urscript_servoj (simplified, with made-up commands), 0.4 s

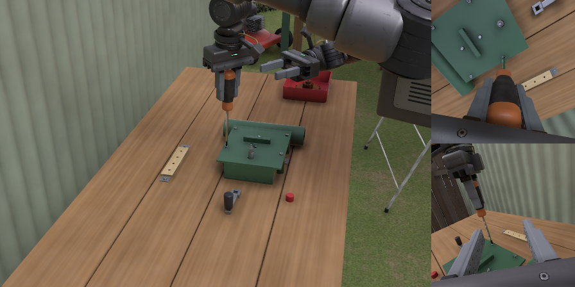R joints 62 53 -112 110 30 14 -120, 500 -123 192, 40 91 0, 91 -40 0, 54. L joints 104 10 -109 100 -70 9 154, 513 76 202, 5 -2 -100, 43 91 1, 29. Torso joints 802. Base. Camera -109 1059 721, 48 -72 -49, -83 -55 -1
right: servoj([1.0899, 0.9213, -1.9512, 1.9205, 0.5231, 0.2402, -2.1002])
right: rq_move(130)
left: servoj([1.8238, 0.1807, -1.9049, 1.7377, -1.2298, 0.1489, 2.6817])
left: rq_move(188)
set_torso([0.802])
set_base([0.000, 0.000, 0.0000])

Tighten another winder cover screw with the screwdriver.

right: servoj([1.0905, 0.9201, -1.9506, 1.9183, 0.5223, 0.2406, -2.0979])
left: servoj([1.8232, 0.1802, -1.9163, 1.7323, -1.2148, 0.1532, 2.5643])
left: rq_move(254)
